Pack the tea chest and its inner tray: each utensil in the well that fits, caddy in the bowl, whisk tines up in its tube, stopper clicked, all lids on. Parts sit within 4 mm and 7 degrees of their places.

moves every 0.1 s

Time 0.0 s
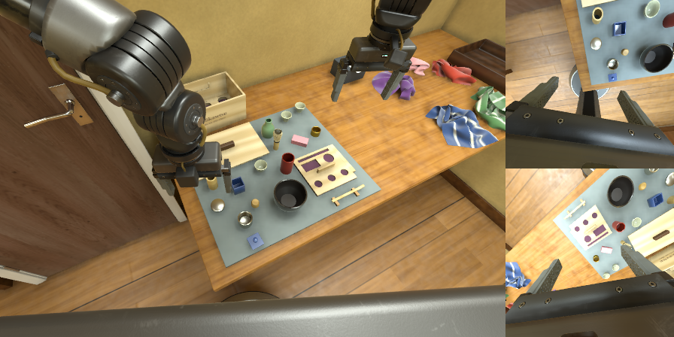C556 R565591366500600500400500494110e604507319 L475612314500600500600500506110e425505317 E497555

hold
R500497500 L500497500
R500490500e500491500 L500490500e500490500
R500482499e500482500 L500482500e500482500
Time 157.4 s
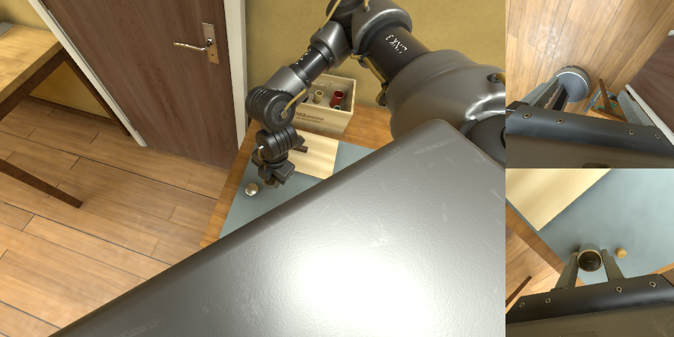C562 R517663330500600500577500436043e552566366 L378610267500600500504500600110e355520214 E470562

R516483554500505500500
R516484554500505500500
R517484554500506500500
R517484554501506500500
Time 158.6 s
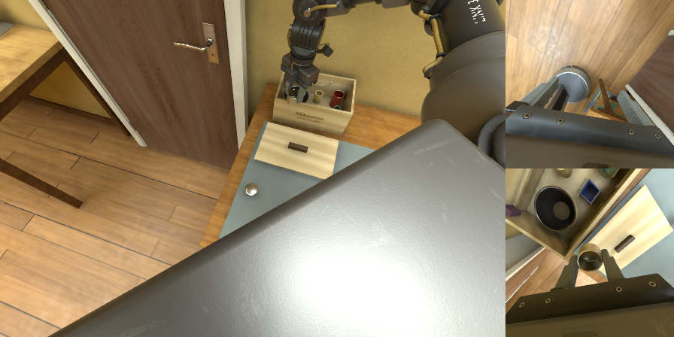C562 R536645395500600500562500421043e580547365 L378610267500600500504500600110e355520215 E470562

R516507553501505500500
R515520547501504499500
R513531542501503499500
R509537532
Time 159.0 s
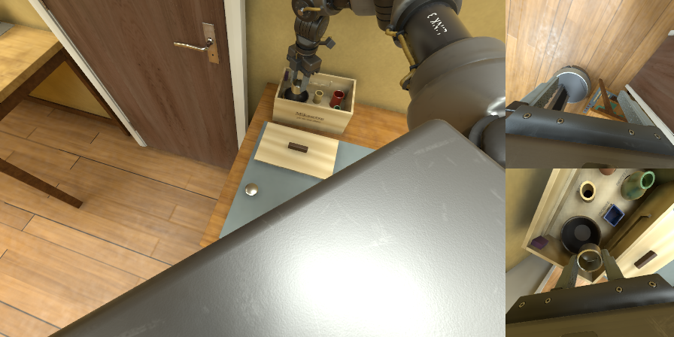C562 R543654417500600499557499418043e568554367 L378610267500600500504500600110e355520215 E470562

R506539522501501500500
R503535511
R501530503
R501523499
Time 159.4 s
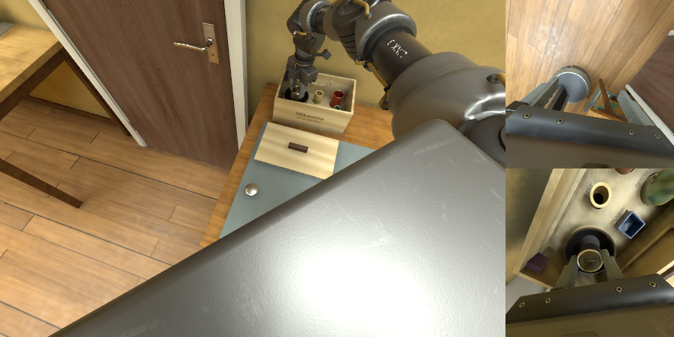C562 R544667422500600500556500417043e556568366 L378610267500600500504500600110e355519215 E470562

R500517499
R499511499
R499508500
R501505500
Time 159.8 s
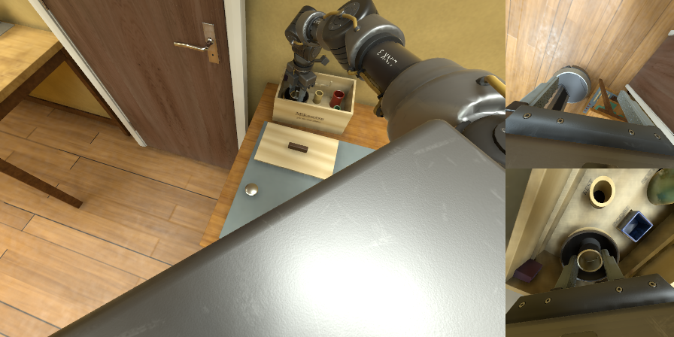C562 R544672422500600500556500417043e553573365 L378610267500600500504500600110e355520215 E470562

R500503500
R500501500
hold
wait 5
R500501500
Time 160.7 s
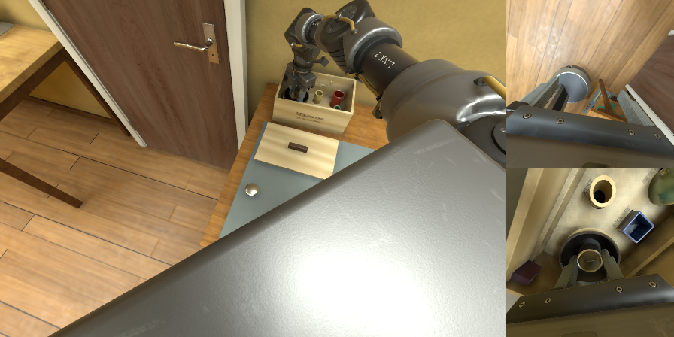C562 R544672422500600500556500417043e552574365 L378610267500600500504500600110e355520215 E470562

R500502500
R500504499
R501505500
R501506500
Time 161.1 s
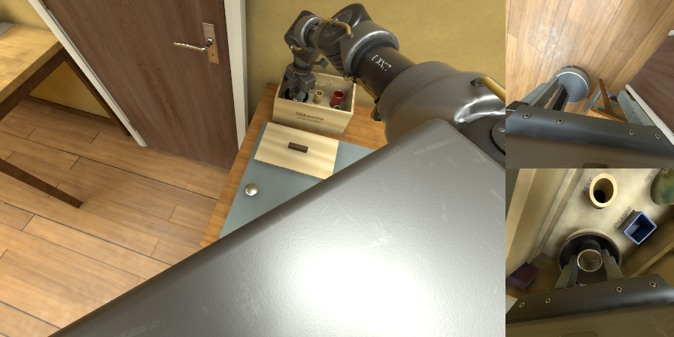C562 R544674422500600500556500417043e551576364 L378610267500600500504500600110e355520215 E470562

R501506500
R500505500
hold
hold
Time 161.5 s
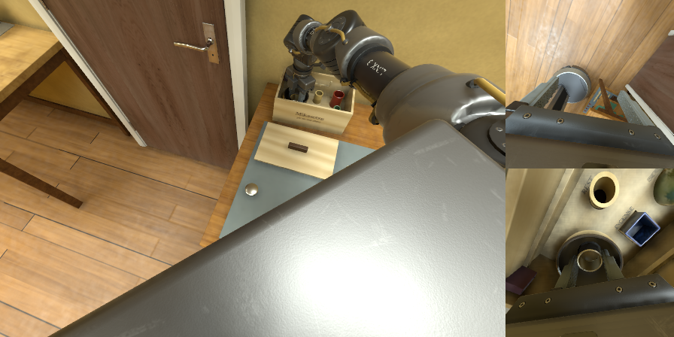C562 R544676422500600500556500417043e550578363 L378610267500600500504500600110e355520215 E470562

hold
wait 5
R500500499500500500510
R500500499500500500507
hold
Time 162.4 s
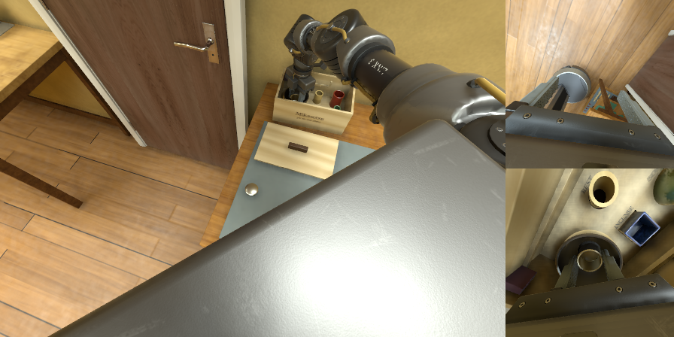C562 R544676422500600500556500417047e550578364 L378610267500600500504500600110e355520215 E470562

hold
R500496500
R500487500
R501475499
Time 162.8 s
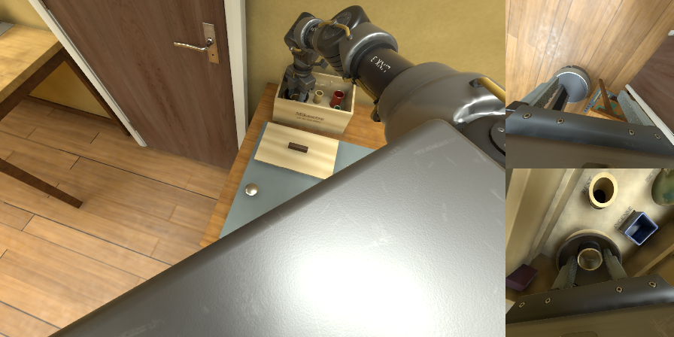C562 R544674422500600500556500417050e552576364 L378610267500600500504500600110e355520215 E470562

R502462496500501500500
R504455489500503500500
R508453479500507500500
R512458469499510500500
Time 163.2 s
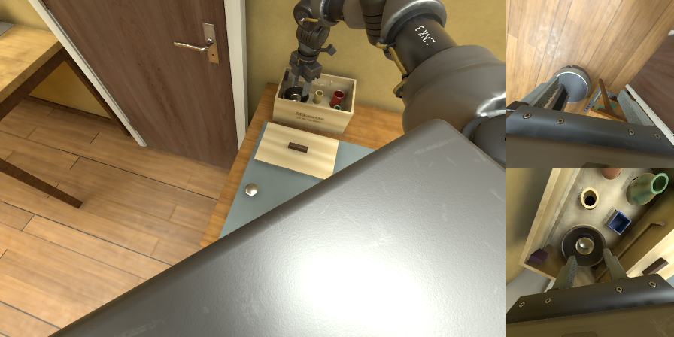C562 R546657417500600501552501415050e570559367 L378610267500600500504500600110e355520215 E470562

R516469460499512500500
R519480454499513500500e555482485
R520490450499513500500
R521496447499513500500
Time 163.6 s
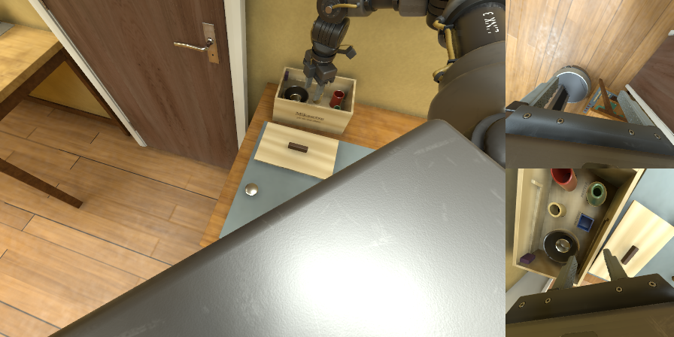C562 R553647400500600501536501407050e592551361 L378610267500600500504500600110e355520215 E470562

R521500446499513500500
R521502446499514500500
R521502446499514501500
R521502446498514501500
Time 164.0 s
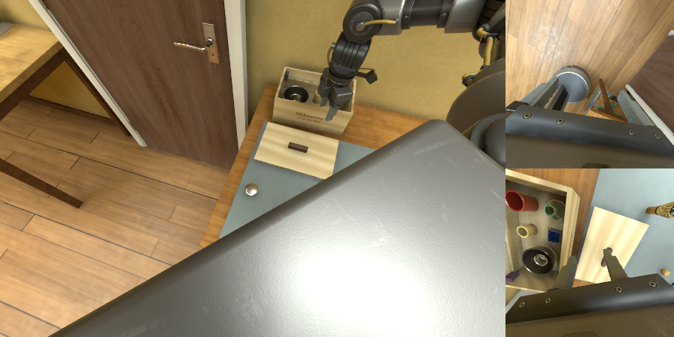C562 R562647378500600502518502402050e610552351 L378610267500600500504500600110e355520215 E470562

R521502447498514500500
R521503447499513500500e529499476
R520503448499513500500e527500475
R519503449499512500500
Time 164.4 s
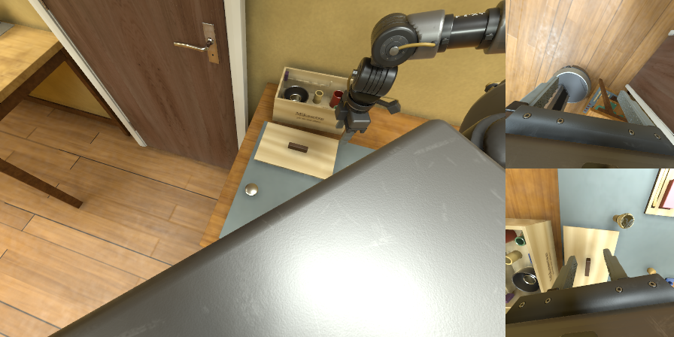C562 R571647356500600501499501400050e623552341 L378610267500600500504500600110e355520215 E470562

R518504454499509500500
R515506461499506500500
R512509470499503500500
R508513480
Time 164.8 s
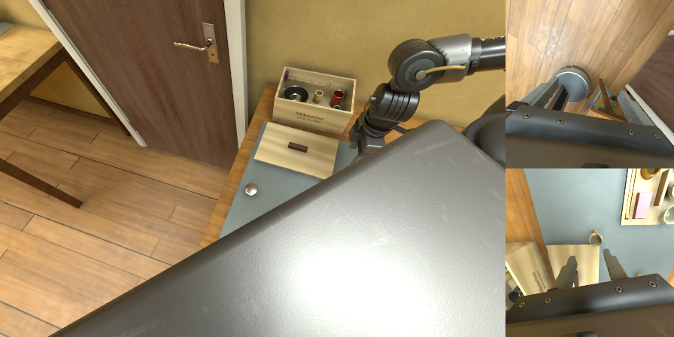C562 R576649341500600500489500401050e631554333 L378610267500600500504500600110e355519215 E470562

R504518491
R501520497
R500515500
R500508500
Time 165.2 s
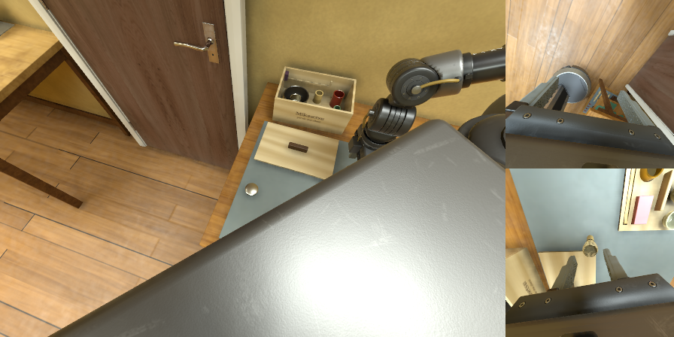C562 R578656337500600500489500401050e630556333 L378610267500600500504500600110e355519215 E470562

R500503500
hold
hold
hold
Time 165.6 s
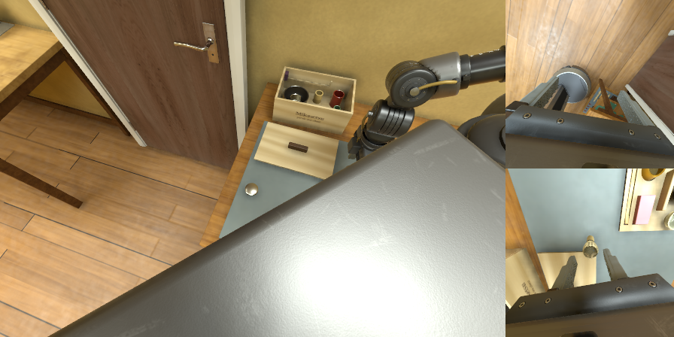C562 R578658337500600500489500401050e630556333 L378610267500600500504500600110e355519215 E470562

R501507499500500500496
R502513497
R502517497
R501517499
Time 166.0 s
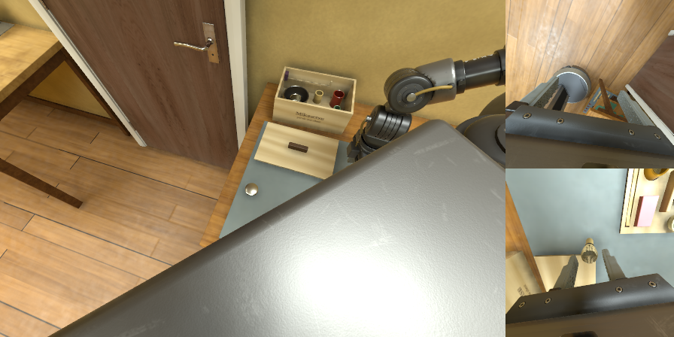C562 R579662337500600500489500401046e629557334 L378610267500600500504500600110e355519215 E470562

R500514500
R500509500
R500504500
hold
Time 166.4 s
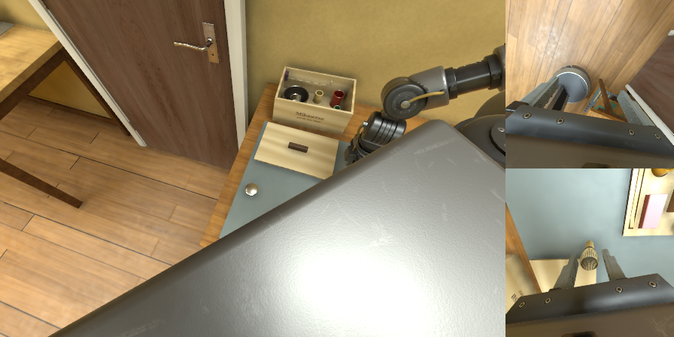C562 R579667337500600500489500401046e628559336 L378610267500600500504500600110e355519215 E470562

hold
R500500500500500500460
R500500500500500500460
R500500500500500500460
R500500500500500500460
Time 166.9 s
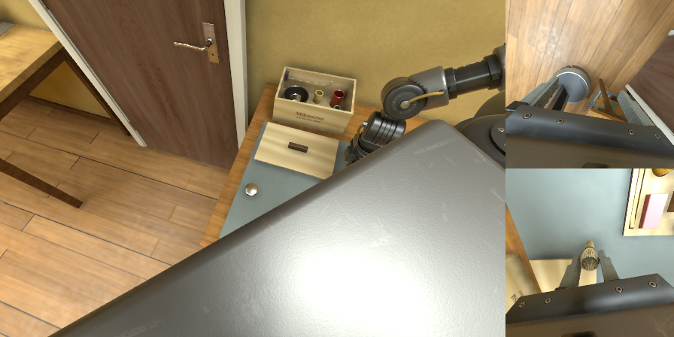C562 R579667337500600500489500401031e628559336 L378610267500600500504500600110e355519215 E470562

hold
hold
R500498500
R500491500
R500483502500501500500
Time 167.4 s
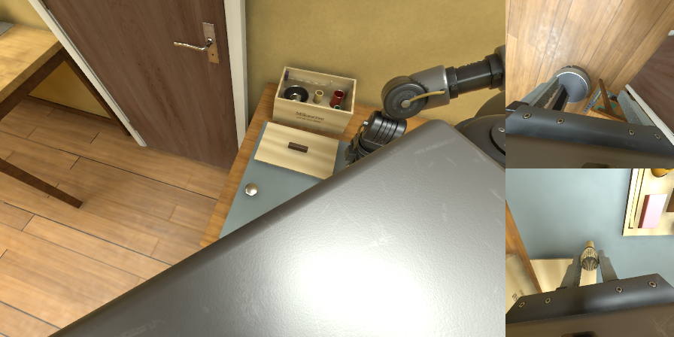C562 R579665337500600500489500401031e628558335 L378610267500600500504500600110e355519214 E470562

R501478513500504500500
R502477526500508500500
R503477535500513500500
R503477537500517500500
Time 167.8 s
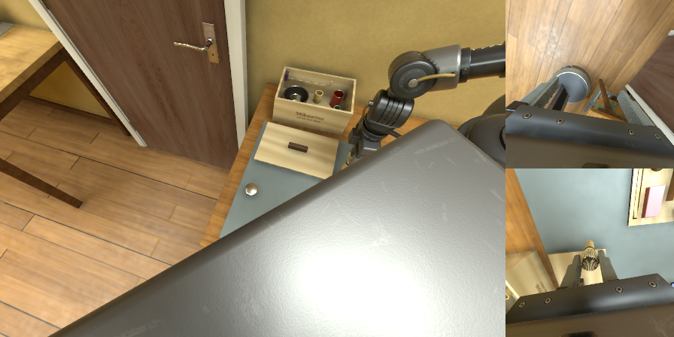C562 R579656346500600500478500402031e630555333 L378610267500600500504500600110e355519215 E470562

R503477538500519499500
R504477538500520499500
R503478538500519500500
R503478538500519500500e492492510
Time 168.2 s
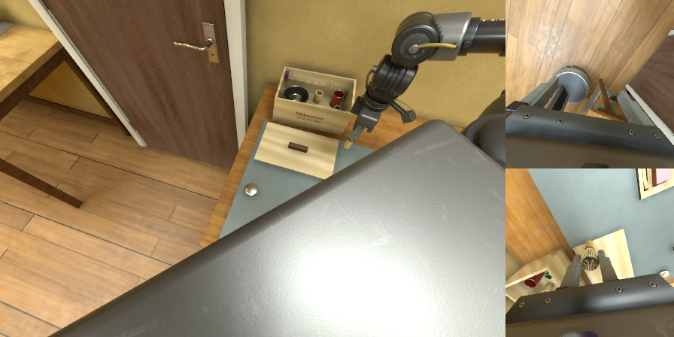C562 R581646362500600500452500412031e629553335 L378610267500600500504500600110e355519215 E470562

R503478538500519500500e490491512
R503479539500520499500e489492512
R503482540500520499500e485494515
R503484541501519499500e484494516
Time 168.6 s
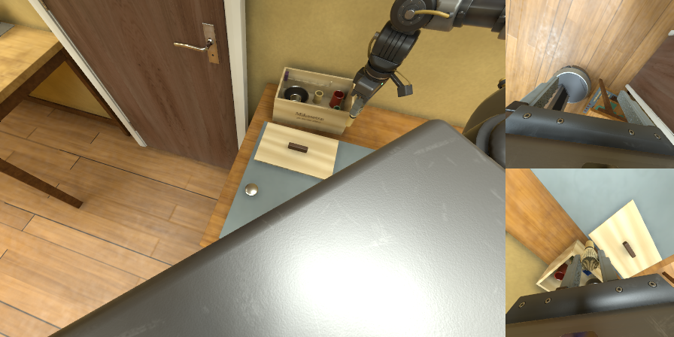C562 R582638378500600499429500430031e624550340 L378610267500600500504500600110e355520215 E470562

R504488542501519500500
R504493543500519500500
R504499544500520500500e473492522
R503504544501519499500
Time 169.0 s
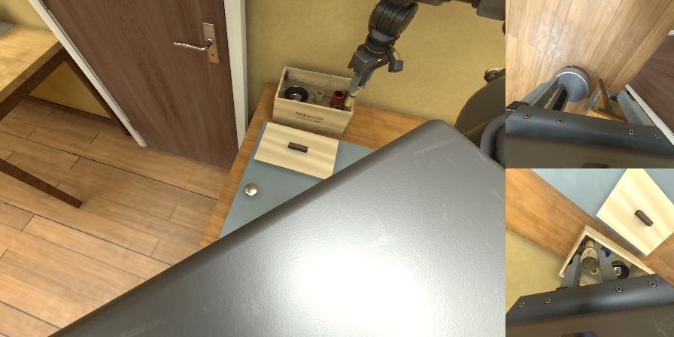C562 R583635396499600499412499453031e615548349 L378610267500600500504500600110e355520215 E470562

R504508545501519499500
R504513543501517499500
R504515539501512499500
R503516534501506500500
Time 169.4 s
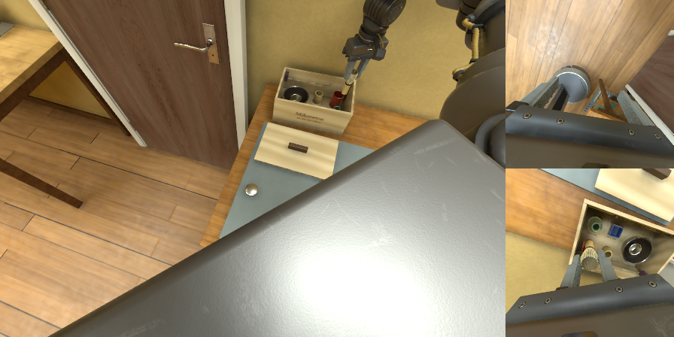C562 R585639414500600500403500475031e599550358 L378610267500600500504500600110e355520215 E470562

R503516525
R502516517
R501514508
R500511502
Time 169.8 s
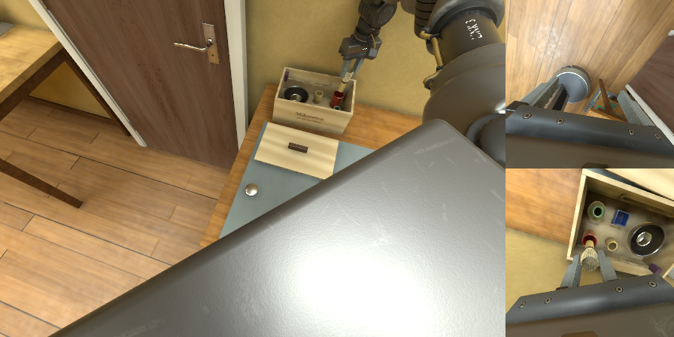C562 R585645422500600500403500476031e586556363 L378610267500600500504500600110e355520215 E470562

R501509499
R501506500
R500504500
hold
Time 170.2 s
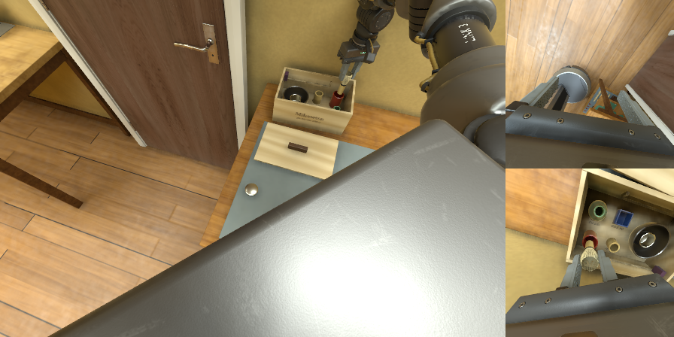C562 R585648422500600500403500476031e585558363 L378610267500600500504500600110e355520215 E470562

hold
R500500500
hold
hold
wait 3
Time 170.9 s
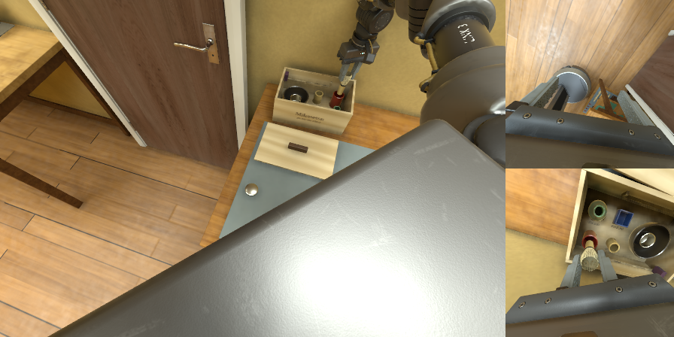C562 R585649422500600500403500476031e585558363 L378610267500600500504500600110e355520215 E470562

R500508499
R500518500
R500525500
R500526501
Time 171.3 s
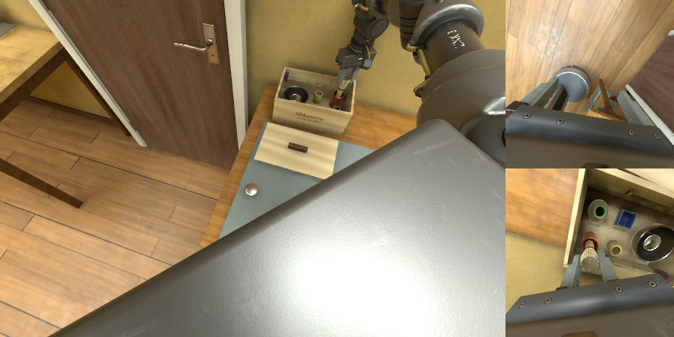C562 R585655422500600500403500476031e582563364 L378610267500600500504500600110e355520215 E470562

R500525500
R500521500
R500517500
R500513500
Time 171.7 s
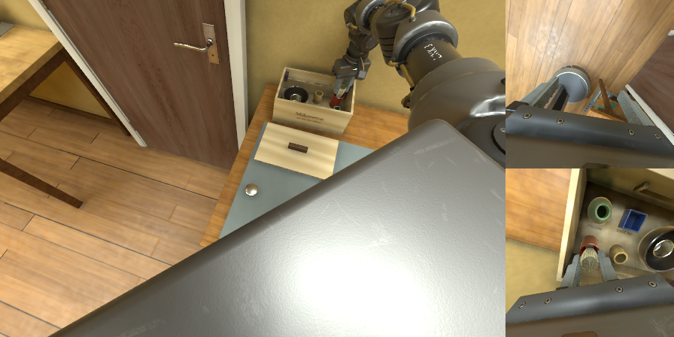C562 R585664422500600500403500476031e577571364 L378610267500600500504500600110e355520215 E470562

R500509500
R500506500
hold
hold
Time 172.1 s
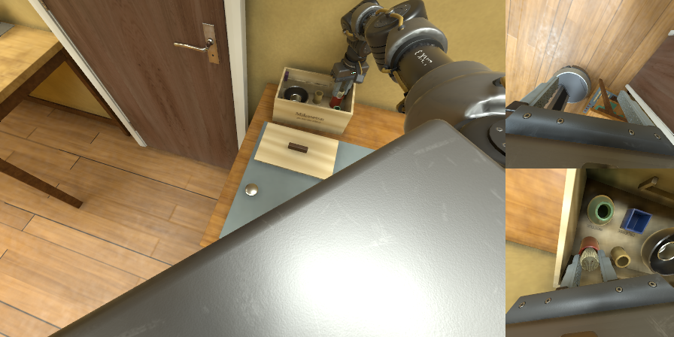C562 R585667422500600500403500476031e574573363 L378610267500600500504500600110e355520215 E470562

hold
R500500500500500500510
R500500500500500500509
hold
hold
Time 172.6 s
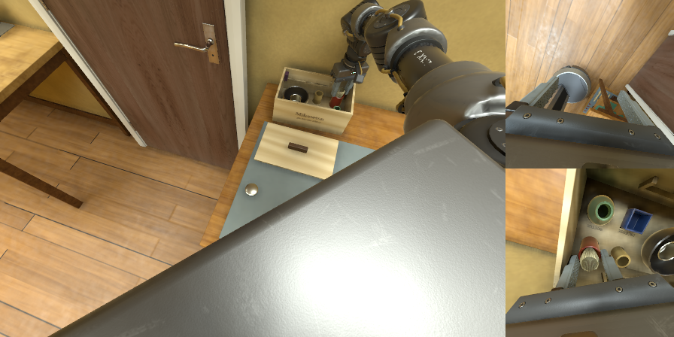C562 R585667422500600500403500476040e574574363 L378610267500600500504500600110e355520215 E470562

R500494500
R500484500
R499476497
R496471493
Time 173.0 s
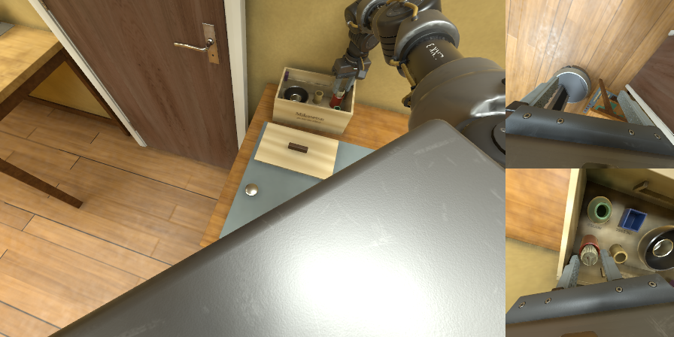C562 R585661421500600500403500476040e580568363 L378610267500600500504500600110e355520215 E470562

R491474483499499500500
R484479470499495500500
R480486462500490500500
R479493461500485500500
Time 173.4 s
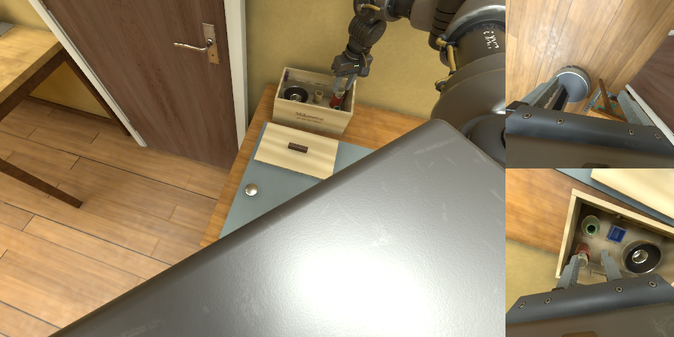C562 R579653411500600500405501470040e598559358 L378610267500600500504500600110e355520215 E470562

R479498463500481500500
R479501465499480501500
R480502465499481501500e513495493
R481502465499481500500
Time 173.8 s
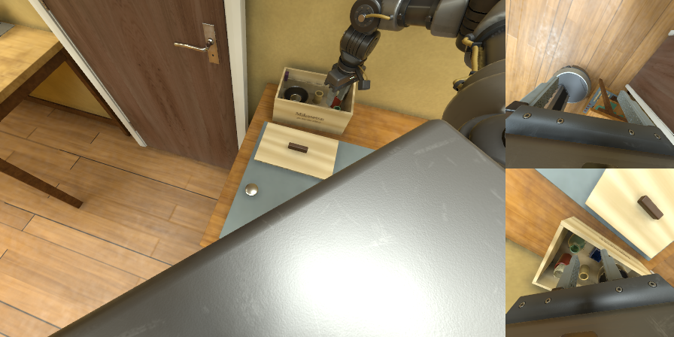C562 R571652396500600501417501445040e607557354 L378610267500600500504500600110e355520215 E470562

R482501465499480500500
R481502465499480500500
R481504465499480500500
R481506466499480501500
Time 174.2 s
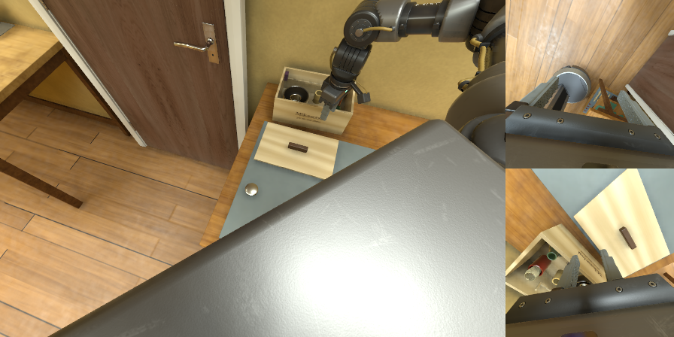C562 R563653382501600501436501423040e609556353 L378610267500600500504500600110e355519215 E470562

R481507466499480501500
R482507466500481500500
R482507466500481500500
R481507466500481500500
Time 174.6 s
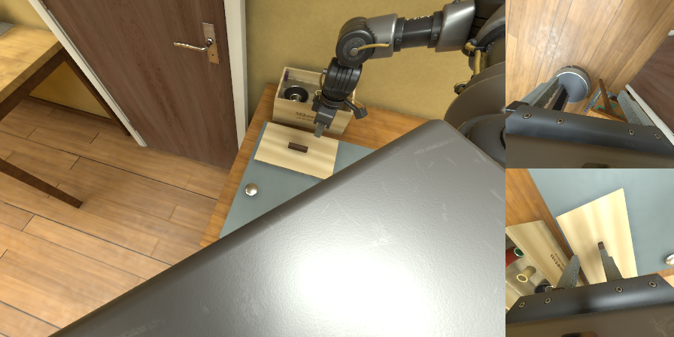C562 R556655367500600501460501408040e608559353 L378610267500600500504500600110e355520215 E470562

R481508466499480500500e489505507
R481508467499480500500e485504509
R482507468500481500500
R482507466500481500500
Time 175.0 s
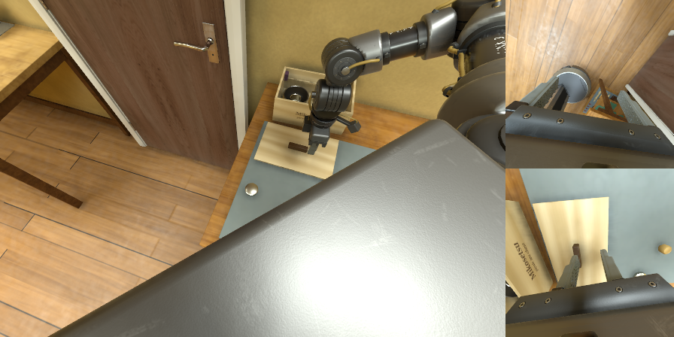C562 R548659353500600501487501401040e602561356 L378610267500600500504500600110e355519215 E470562

R482507466499480500500
R481508466499480500500
R481508466500480500500
R481508466500480500500
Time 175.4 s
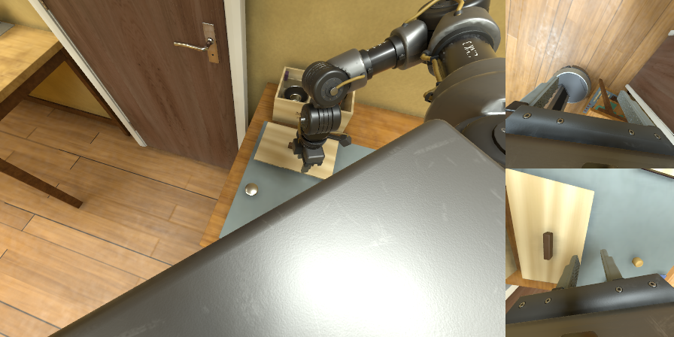C562 R540662339500600500516500401040e591567360 L378610267500600500504500600110e355519215 E470562

R481507467500481500500
R482507466500481500500
R481508465500481500500e455518507
R479509462499483500500e444517505
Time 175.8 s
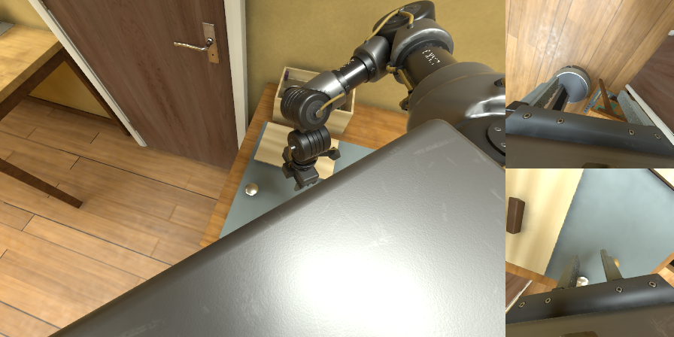C562 R534665327500600501540500408040e575574363 L378610267500600500504500600110e355519215 E470562

R478509462500487500500e439517503
R480508465500493500500e439513500
R485508472e448508497
R490509481e465509495
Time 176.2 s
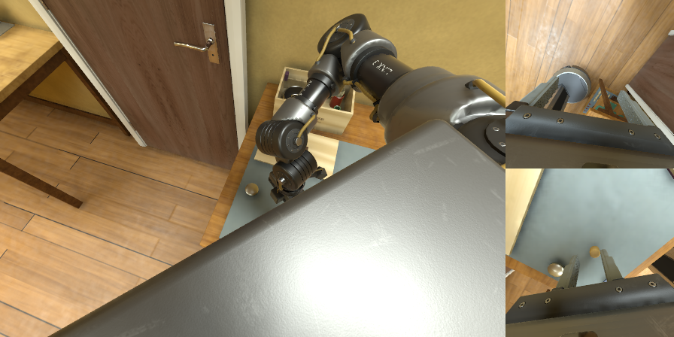C562 R525669311500600500554500416040e550580363 L378610267500600500504500600110e355520215 E470562

R495510489e483509495
R499510496
R500508500
R500506500
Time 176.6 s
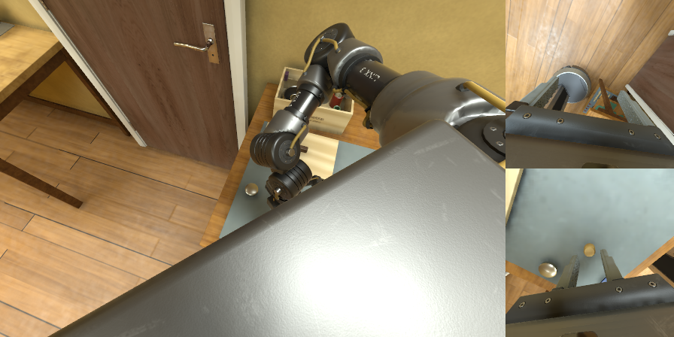C562 R524673308500600500553500415040e546584361 L378610267500600500504500600110e355520215 E470562

R500504499
hold
R500501500
hold
